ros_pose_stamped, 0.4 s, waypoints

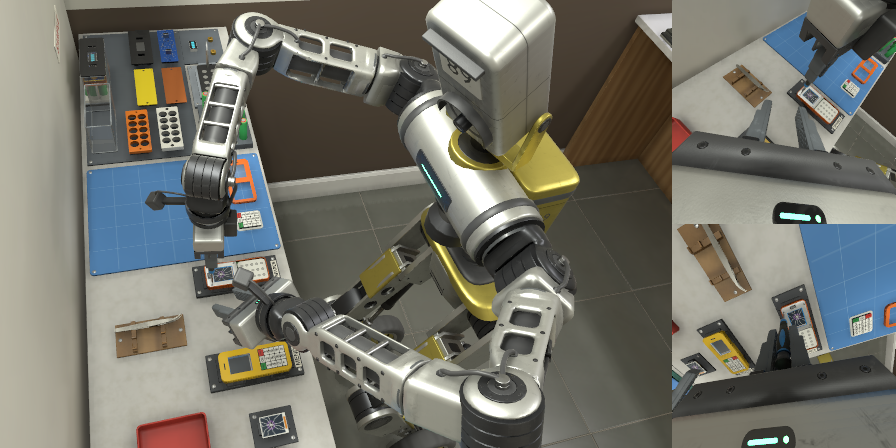R 466 -73 112, 0 0 -100, -24 -97 0, 16. L 461 42 139, 37 -67 -64, -88 -48 0, 34. Base. Camera 572 534 1006, -30 -54 -78, -93 34 12
right_pose: {position: {x: 0.4658, y: -0.0729, z: 0.1119}, orientation: {x: 0.993, y: -0.119, z: 0.000, w: 0.002}}
right_gripper: {position: 0.0157}
left_pose: {position: {x: 0.4608, y: 0.0424, z: 0.1390}, orientation: {x: 0.781, y: -0.461, z: 0.363, w: 0.214}}
left_gripper: {position: 0.0342}
base: {forward: 0.0000, left: 0.0000, turn_left: 0.000}

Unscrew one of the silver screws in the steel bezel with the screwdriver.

right_pose: {position: {x: 0.4669, y: -0.0714, z: 0.1130}, orientation: {x: 0.830, y: -0.558, z: 0.000, w: 0.000}}
right_gripper: {position: 0.0003}
left_pose: {position: {x: 0.4608, y: 0.0422, z: 0.1389}, orientation: {x: 0.781, y: -0.461, z: 0.363, w: 0.215}}
